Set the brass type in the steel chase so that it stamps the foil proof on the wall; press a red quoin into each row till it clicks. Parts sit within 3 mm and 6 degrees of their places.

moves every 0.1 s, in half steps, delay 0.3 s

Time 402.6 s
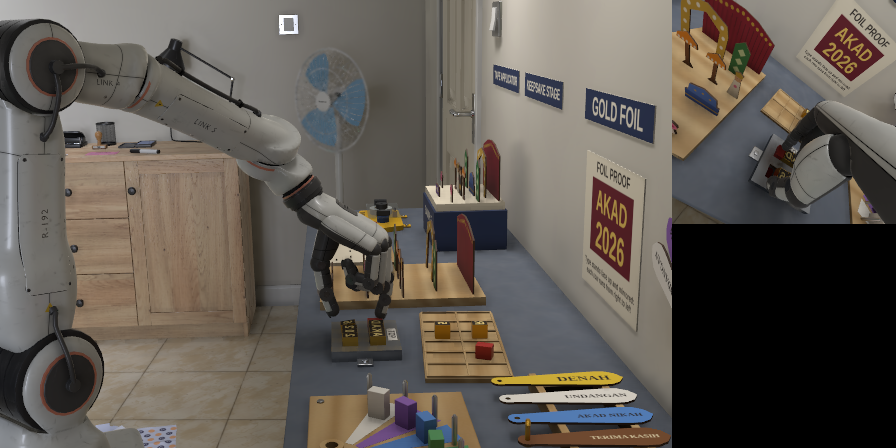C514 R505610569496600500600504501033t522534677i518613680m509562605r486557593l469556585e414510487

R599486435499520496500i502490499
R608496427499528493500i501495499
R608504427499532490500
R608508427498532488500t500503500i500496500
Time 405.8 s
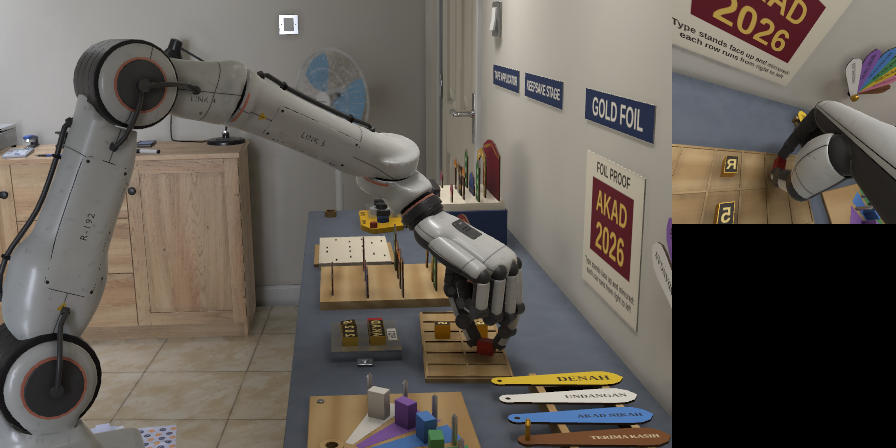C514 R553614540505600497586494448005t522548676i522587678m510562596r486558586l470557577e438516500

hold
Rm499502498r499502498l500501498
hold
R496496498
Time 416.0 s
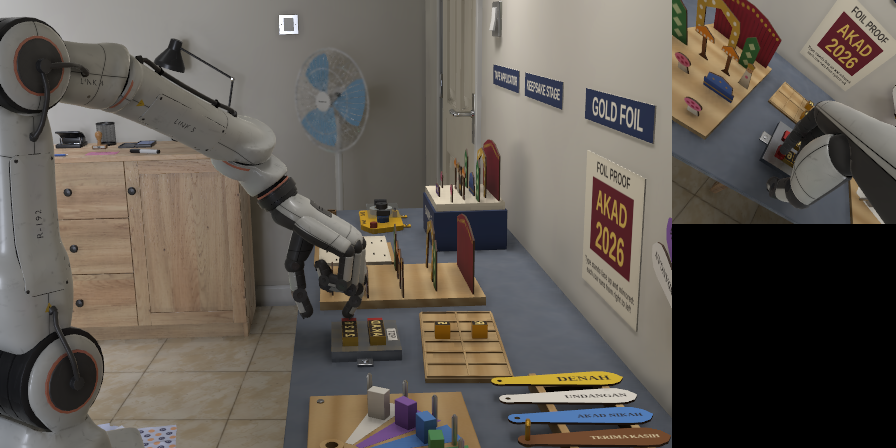C514 R494612569495600499600505501026t521533677i522599678m509561605r486557593l469556584e411509483

R498530488
R495536488i498503501
R494542487
R493546485
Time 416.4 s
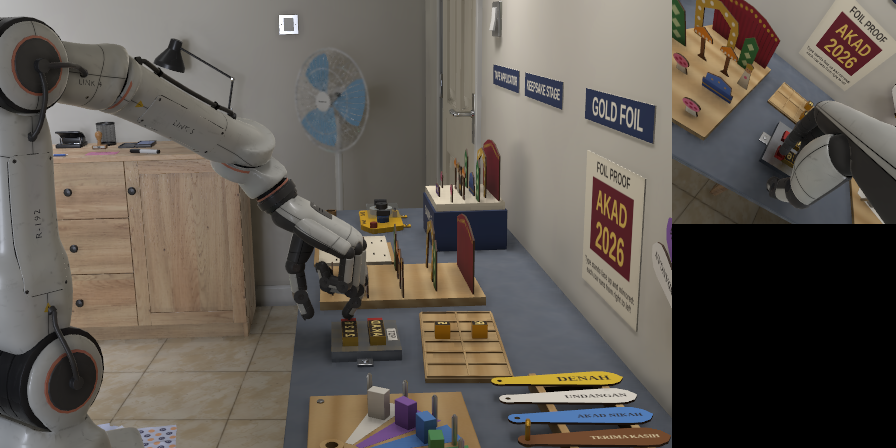C514 R495612569496600501600504501025t521533677i522598678m509561605r486557593l469556584e411509483

R493552485i498506502
R491556484i498508502
R491560484
Ri497511503
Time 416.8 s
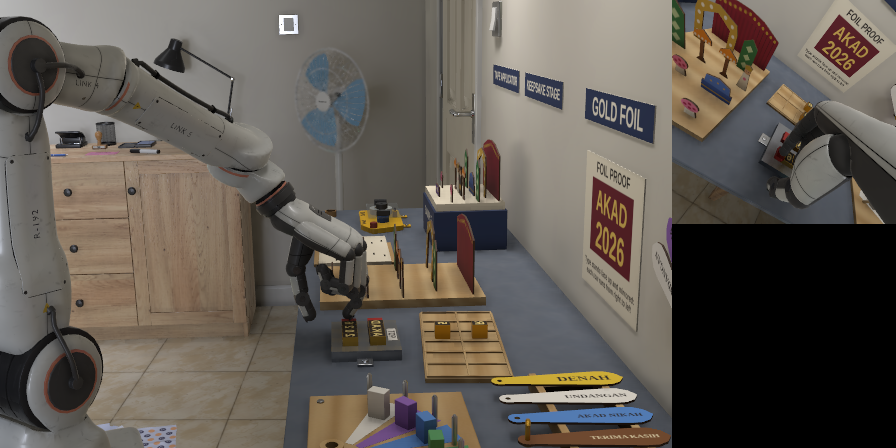C514 R495613569499600502600501502024t521533677i522595677m509561605r486557593l469556584e411509482

Ri497512504
Ri496513504
Ri496515504
R491558484i496516504
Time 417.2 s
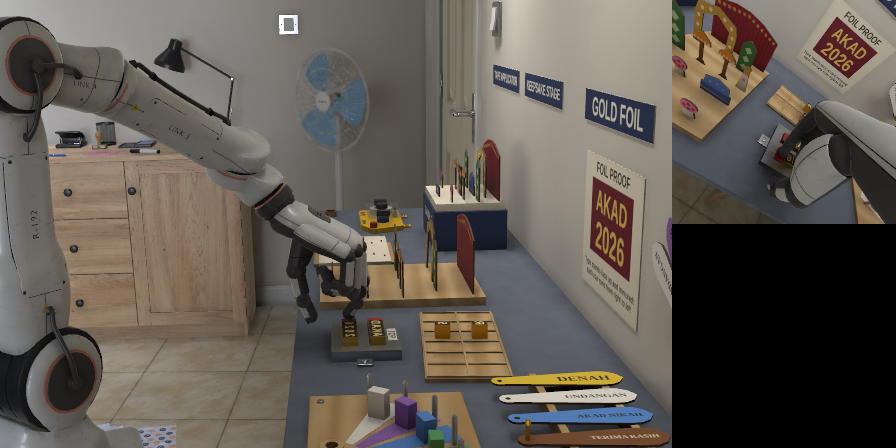C514 R496613569500600503600500502023t521533677i522594676m509561605r486557593l469556584e410509482

R491548486i496517504
R491536489i496518504
R494526492i496518503
R498514494i497518502
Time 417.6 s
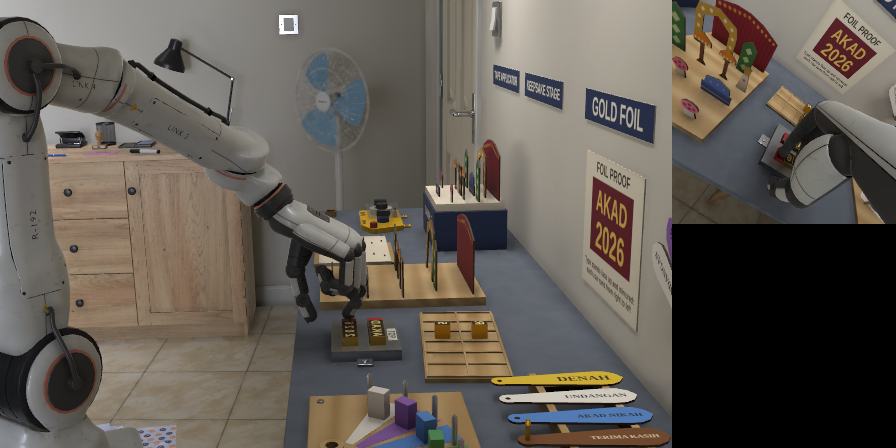C514 R495613569501600503600499502023t521533677i522594677m509561605r486557593l469556584e410509481

R499504496i497517501
R502492499i497516500
R501474502i498510499
R500456494498502501500i500499499
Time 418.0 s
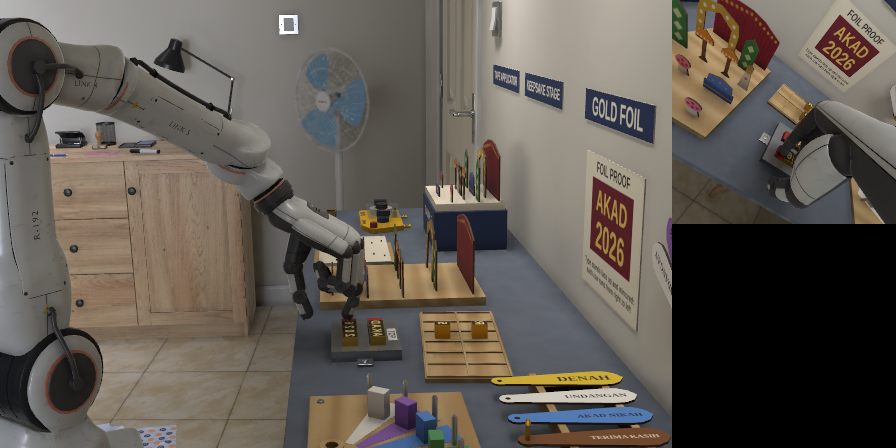C514 R494612569497600501600503501027t521533677i521601680m509561605r486557593l469556584e411509482

R493448464499512490500t500495500i502494499
R486448434499522480500t500489500i502498499
R481452419498530470500t500485500i501506499
R483460420496532467500t500484500i500512500
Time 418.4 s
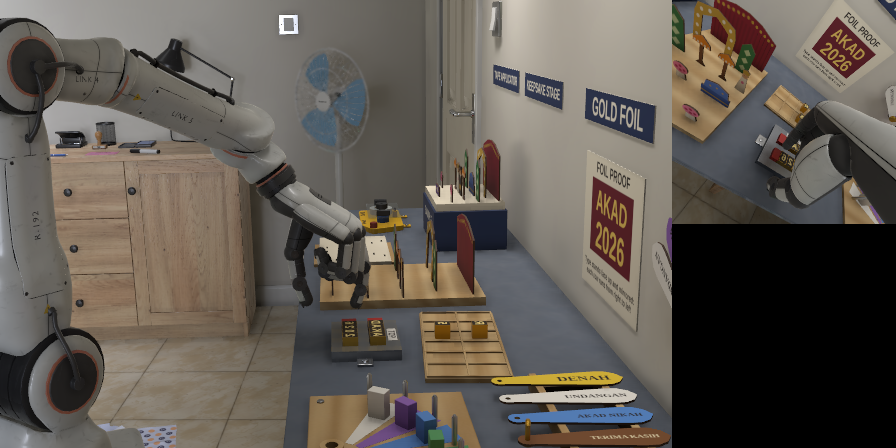C514 R494605568496600499600504499032t521533677i519612679m509561605r486557593l469556584e410509481

R486472436493524477500i500509500
R493480454495512488500
R498488476
R499496490497502500500
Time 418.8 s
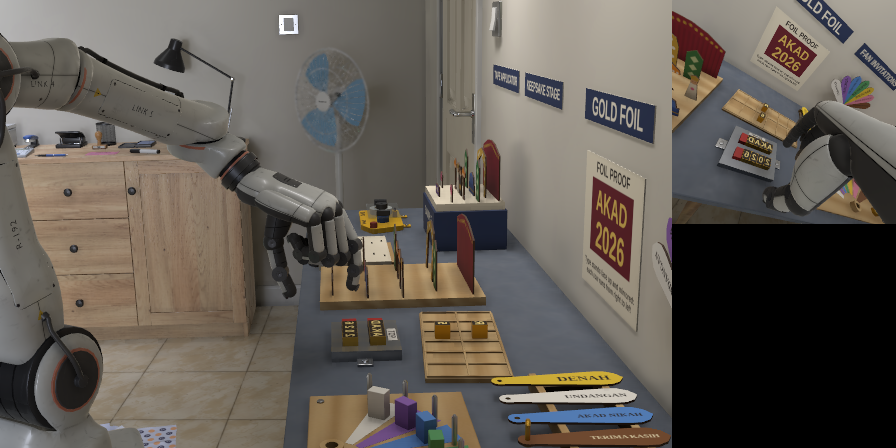C514 R491595552517599498596483478054t521515677i521619678m509561605r486557593l469556584e403510467

hold
R500502500
hold
hold
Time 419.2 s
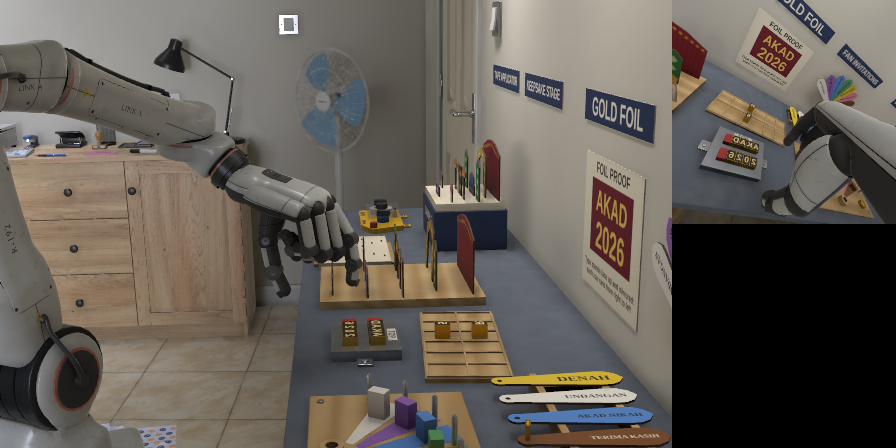C514 R491593547520598496595479475058t521512677i521621678m509561605r486557593l469556584e401511463

hold
R502502499
hold
hold
hold
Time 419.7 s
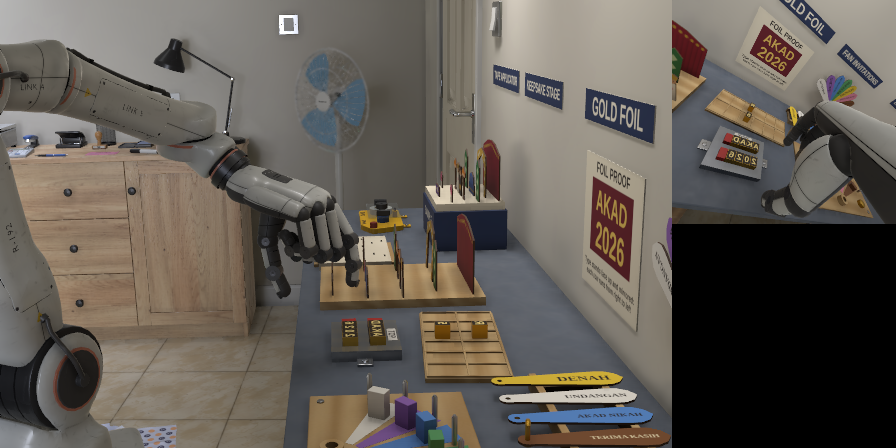C514 R491593548520598495595479475058t521512677i521621678m509561605r486557593l469556584e402511464

hold
hold
hold
hold
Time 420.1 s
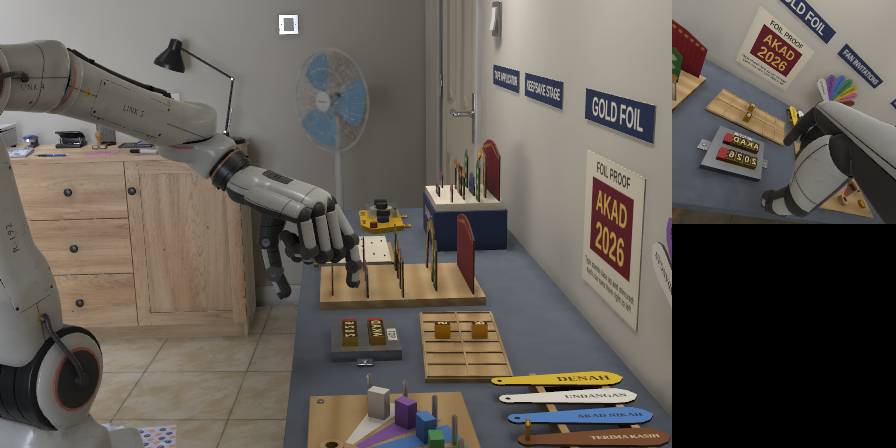C514 R491593548520598495595479475058t521512677i521621678m509561605r486557593l469556584e402511464

hold
hold
hold
hold
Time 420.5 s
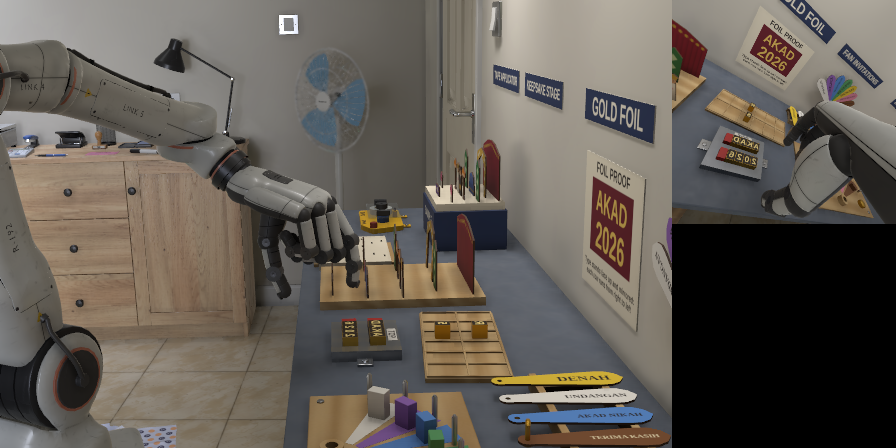C514 R491593548520598495595479475058t521512677i521621678m509561605r486557593l469556584e402511464

done
